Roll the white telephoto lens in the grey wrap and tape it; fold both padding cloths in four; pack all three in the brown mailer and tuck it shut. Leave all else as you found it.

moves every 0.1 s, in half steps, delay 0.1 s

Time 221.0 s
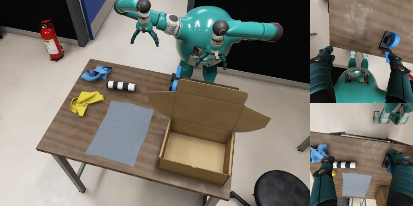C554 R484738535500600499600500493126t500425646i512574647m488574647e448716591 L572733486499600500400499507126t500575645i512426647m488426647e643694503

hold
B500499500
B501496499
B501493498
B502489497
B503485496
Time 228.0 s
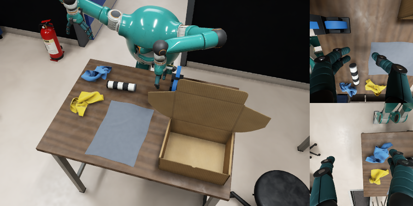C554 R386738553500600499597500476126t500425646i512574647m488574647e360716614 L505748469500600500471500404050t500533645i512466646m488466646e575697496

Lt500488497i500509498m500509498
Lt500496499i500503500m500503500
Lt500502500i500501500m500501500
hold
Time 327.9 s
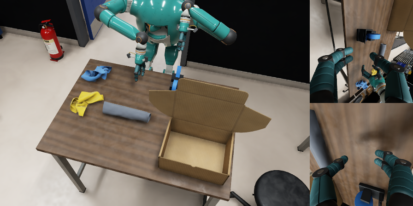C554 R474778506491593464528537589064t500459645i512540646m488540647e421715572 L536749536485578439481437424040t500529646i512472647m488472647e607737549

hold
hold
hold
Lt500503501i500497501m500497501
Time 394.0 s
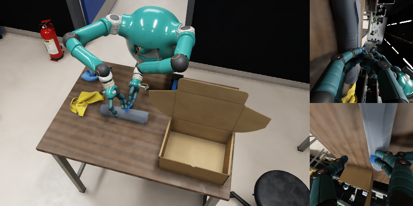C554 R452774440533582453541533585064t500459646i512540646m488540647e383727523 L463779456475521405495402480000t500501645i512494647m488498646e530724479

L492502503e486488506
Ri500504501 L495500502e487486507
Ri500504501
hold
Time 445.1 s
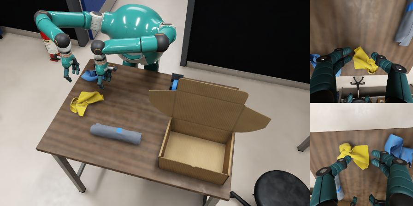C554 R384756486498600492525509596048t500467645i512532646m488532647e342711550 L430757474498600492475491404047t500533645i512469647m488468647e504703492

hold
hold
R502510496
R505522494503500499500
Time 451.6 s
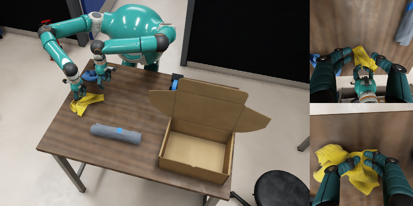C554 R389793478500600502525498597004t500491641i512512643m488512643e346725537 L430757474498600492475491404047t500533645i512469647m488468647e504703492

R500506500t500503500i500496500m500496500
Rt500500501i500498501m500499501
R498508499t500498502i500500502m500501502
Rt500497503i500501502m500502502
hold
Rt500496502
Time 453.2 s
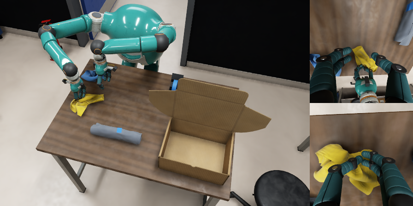C554 R389793478500600503525497597000t500495642i512509645m488507644e346725536 L430756474498600492475491404047t500533645i512469647m488468647e504703492

hold
R498508499
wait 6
R498502499 L504500497
R498494499 L511500497501500503500
R500480500m500485493 L516500495503500504500
R502468501i500486493 L522500496504500505500
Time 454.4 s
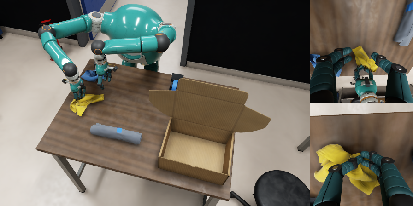C554 R389792477500600503525497597000t500495642i512506644m488506644e346725536 L431756473497600492475491404047t500533645i512469647m488468647e506703492

R503456499498500499500t500513492i500489495m500487494 L528500494504500506500
R504448500 L532500494503500508500
R507444499t500492506i500505504m500504504 L535500493504500509500
R504462500499498502500t500494506i500503504m500502504 L522500496
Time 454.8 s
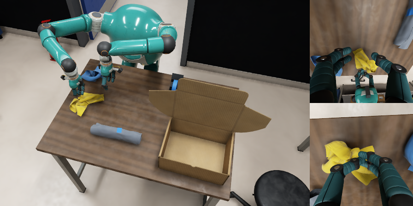C554 R389785477501600502525498597000t500501640i512501643m488502643e347722537 L435756472493600494475492403047t500533645i512469647m488468647e514704491

Rt500493504i500504502m500503502 L508502497
R500500500500500500500t500506497i500493497m500492496
Rt500515491i500486493m500485492
Rt500508496i500492497m500491496
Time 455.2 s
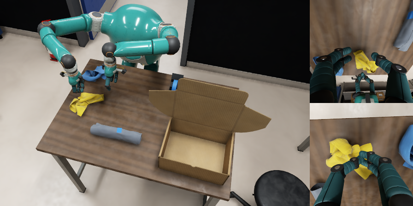C554 R390778478500600502525498597000t500499643i512502645m488504646e347720538 L439757472490599496475493403047t500533645i512469647m488468647e518704490

Rt500501500i500498500m500497499
R500500500500496500500t500495502i500502501m500501501
R503500499500490500500i500502501m500502501
R504500500500486500500t500493502i500505501m500504501
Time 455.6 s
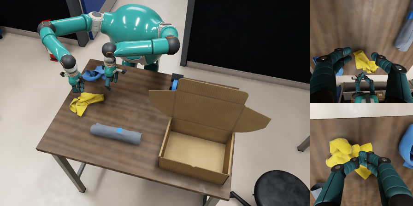C554 R390778478500600502524498597000t500499643i512502646m488503646e347720538 L439757472490599496476493403047t500533645i512469647m488468647e518704490

R507500499500484500500t500490502i500509501m500507501
R507502499500480500500t500485502i500514502m500512501
R510502498500474500500t500490501i500510501m500508500
R512502499501470498500t500489500i500511500m500511500
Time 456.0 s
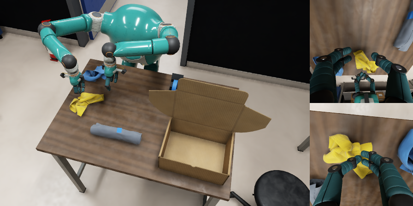C554 R391778477500600502512498599002t500490644i512509647m488509647e348720537 L439757472490599496476493403047t500533645i512469647m488468647e518704490

R514502498501466498500t500494500i500506500m500506500
R513504497500466500500t500491501i500509500m500510500
R513506497500466500500m500506500
R513506500501466498500t500492501i500509500m500509500
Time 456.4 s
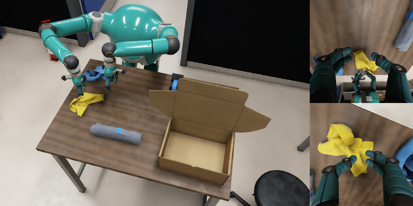C554 R394779477500600502487498599022t500480645i512519647m488519647e349721535 L439757472490599496476493403047t500533645i512469647m488468647e518704490

R513506500499466497500t500495500i500505500m500505500
R516508499498466499500t500494500i500506500m500506500
R516510499498466499500m500504500
R513514500498470499500t500496500i500504500m500504500
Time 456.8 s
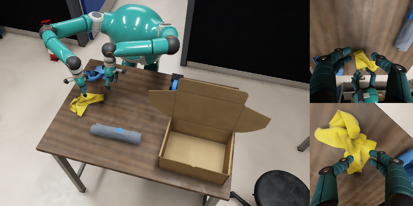C554 R397780477500600501463499593037t500472645i512527647m488526647e350723534 L439757472490599496475493403047t500533645i512469647m488468647e518704490

R510516498497474501500t500496500i500504500m500504500e505500496
R510516498499480502500
R509512500500484500500
R506510501500488500500
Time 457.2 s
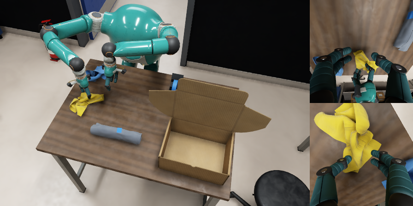C554 R399783477500600500446500584046t500468645i512531647m488531647e351724532 L439757472490599496475493403047t500533645i512469647m488468647e518704490

R503506499498492499500m500501500
hold
R500500500500498500500
R500500500
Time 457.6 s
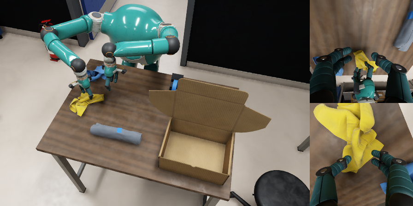C554 R401785477500600500439500580048t500467645i512532647m488532647e351725532 L439757472490599496475493403047t500533645i512469647m488468647e518704490

hold
hold
R500502500
R501510498
R501518498
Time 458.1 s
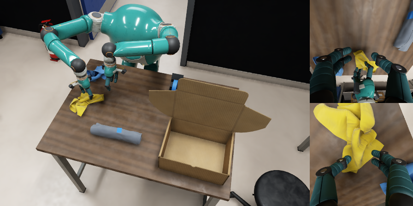C554 R401785477500600500439500579048t500467645i512532647m488532647e351725532 L439757472490599496476493403047t500533645i512469647m488468647e518704490

R499522497
R499522497
R502520496
R502520496
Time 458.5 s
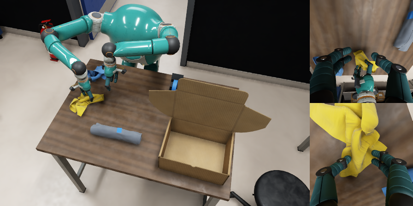C554 R401790476500600500439500579048t500467645i512532647m488532647e351727531 L439757472490599496476493403047t500533645i512469647m488468647e518704490

R501520498
R500520500
hold
R499512502
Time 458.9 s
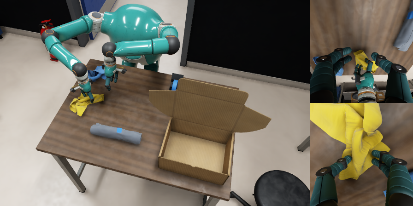C554 R401792475500600499439501579048t500467645i512532647m488533646e351728531 L439756472490599495475493403047t500533645i512469647m488468647e518704490

R499510502
R499508502t500499501
hold
Rt500498501
hold
Ri500501499
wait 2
Rt500501500i500499500m500499500
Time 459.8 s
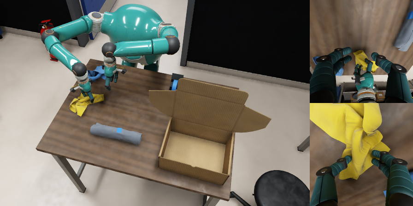C554 R401792475500600499439501579049t500467646i512533646m488532647e351728531 L439757472490599496475493403047t500533645i512469647m488468647e518704490

Rt500508499i500494500m500494499
R500506500t500514497i500489499m500489498
Rt500518495i500487498m500486497
R499506502t500516495i500488497m500487497
R499506502t500508498i500492499m500493499
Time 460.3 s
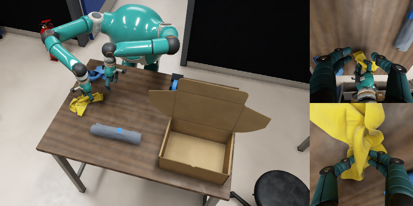C554 R401792475500600500439500579024t500481642i512522645m488522644e351728531 L439757472490599496476493403047t500533645i512469647m488468647e518704490

Rt500501502i500497501m500498501
R500504500t500497503i500500502
R500506500t500496503i500502502m500501502
hold
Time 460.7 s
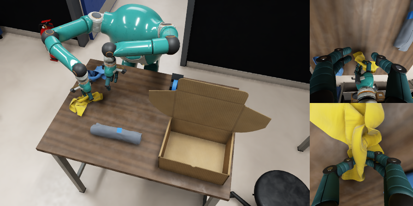C554 R401792476500600500439500579015t500485643i512518645m488517645e351728531 L439756472490599495475493403047t500533645i512469647m488468647e518704490

hold
Rt500494502i500504501m500504501
Rt500490502i500507501m500507501
R500506500t500488503i500508502m500509502
Rt500488503i500508502m500509502
Rt500489502i500507501m500507501
Rt500490502i500506501m500506501
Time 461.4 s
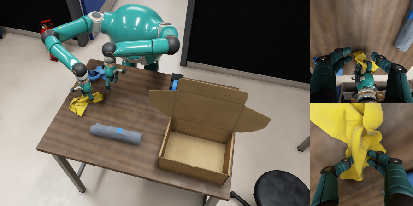C554 R401792475500600499439500579028t500478644i512523646m488523646e351728531 L439757472490599496476493403047t500533645i512469647m488468647e518704490

Rt500491502i500505501m500505501
R499506502t500497501i500501500m500501500
Rt500508499i500493499m500494499
Rt500517495i500486497m500486497
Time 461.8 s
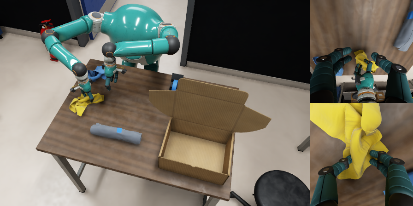C554 R401792476500600499439500579038t500472645i512527647m488527646e351728531 L439757472490599496476493403047t500533645i512469647m488468647e518704490

Rt500525491i500480494m500481494
Rt500522491i500482494m500482494
R500504500t500511497i500490498m500490498
Rt500500502i500497501m500497501
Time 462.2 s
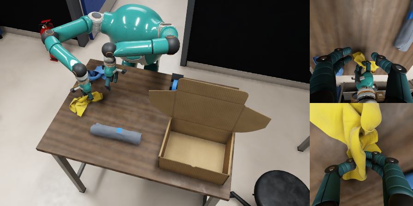C554 R401793476500600500439500579001t500493639i512511642m488511642e351729531 L439757472490599496475493403047t500533645i512469647m488468647e518704490

R500504500t500497503i500500502m500500502
R500508500t500496503i500501501
Rt500496503i500502502m500502502
R500508500
Rt500494503i500504502m500504502
R500508500t500490503i500507502m500507502
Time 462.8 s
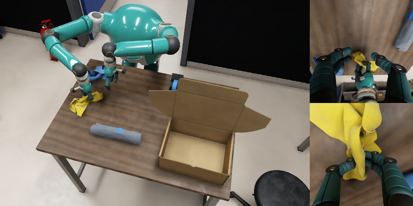C554 R401792476500600500439500579003t500491642i512511645m488511644e351729531 L439756472490599496476493403047t500533645i512469647m488468647e518704490

Rt500488503i500509502m500509502
R497506501t500488503i500510502m500509502
Rt500489503i500509502m500508502
Rt500490503i500508502m500507502
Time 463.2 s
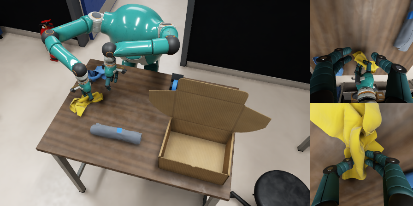C554 R401792476500600499439500579017t500483644i512517646m488517646e351728531 L439757472490599496476493403047t500533645i512469647m488468647e518704490

R500508500t500491503m500506502
Rt500497502i500501501m500502501
R500508500t500508498i500493498m500493498
Rt500517494i500486496m500486496
Rt500521491i500482494m500483494
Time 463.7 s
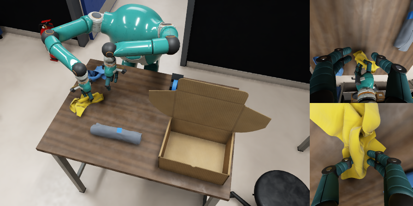C554 R401792475500600499439500579023t500480645i512520647m488520646e351728531 L439757472490599496476493403047t500533645i512469647m488468647e518704490

R499504502t500518492i500485495m500485495
R500502500t500510496
R500504500t500505499i500495499m500495499
Rt500501500i500498500m500497500
R500506500t500499502i500499501m500499501
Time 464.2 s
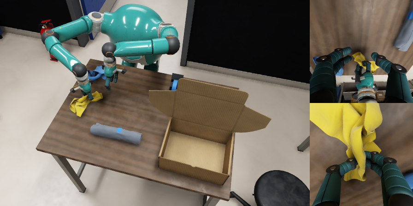C554 R401793476500600500439500579000t500493641i512510644m488510644e351729531 L439756472490599496475493403047t500533645i512469647m488468647e518704490

Rt500497502i500501501m500500501
R500508500t500499502i500500501
R500508500t500498501
Rt500501500i500499500m500498500
Rt500506498i500495499m500494499
R500506500t500511495i500490496m500490496
Rt500518490i500484493m500484493
Rt500519490m500484493
Ri500484493
hold
Rm500483493
Rt500519489
hold
R500508500
hold
R500506500
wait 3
R500500500 L503500499
R500492500 L508500497501500503500
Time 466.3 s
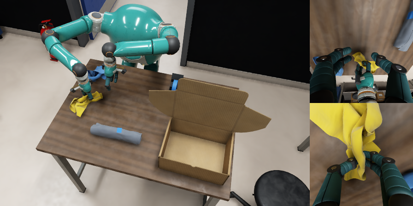C554 R401792476500600500439500579000t500492643i512508645m488509645e351729531 L439757472490599496475493403047t500533645i512469647m488468647e518704490

R500480500 L513500497503500504500
R500468500m500483492 L517500498503500504500
R500460500 L520500497503500504500
R501452498 L522502496504500506500
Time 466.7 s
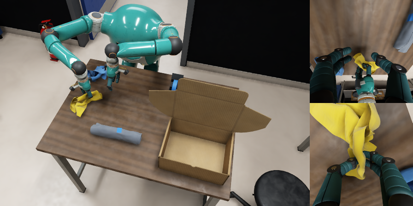C554 R401788476500600500439500579000t500492643i512508645m488509645e351727531 L442756471488599497476494403047t500533645i512469647m488468647e521705490

R503444499501502498500 L525502495503500508500
R504438500 L527502496503500508500
R506436501 L527500496504500509500
R507436499499502502500 L528500494505500507500
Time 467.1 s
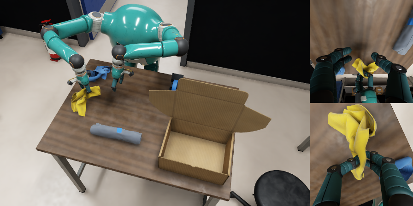C554 R402775476501600500440500580000t500492643i512508645m488509645e352722532 L448757470482598499476495403047t500533645i512469647m488468647e529707490

R509436500 L528502494504500506500
R511434501500502500500 L526502493503500508500
R511436501e519468498 L525500495504502509500
R513438500502502501500e520468501 L526500493504502509500
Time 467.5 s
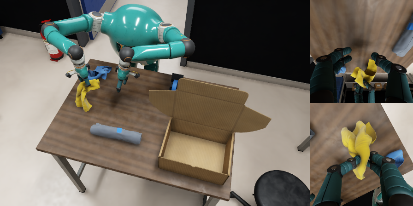C554 R403761476500600500441500581000t500492643i512508645m488509645e355716532 L453757469476597502476496403047t500533645i512469647m488468647e537709491

R513438500e523468498 L530502495503500508500
R515438501500504500500 L532504494503500508500
R517438502500506500500 L532502494504500509500
R518440500500506500500 L533504492506500510500
